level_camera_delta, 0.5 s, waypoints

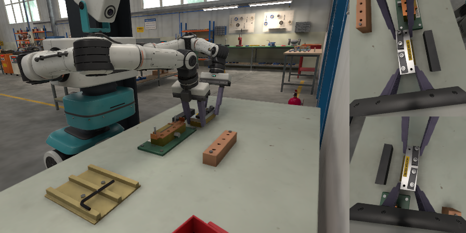R 75 309 833, 17 94 30, 86 1 -52, 48. L 147 308 952, -18 94 -29, -86 -1 52, 48. Base. Camera 1137, -1 33 95, 100 3 0

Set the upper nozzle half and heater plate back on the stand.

R463419456500500499490 L462418456499500500490 B500500500
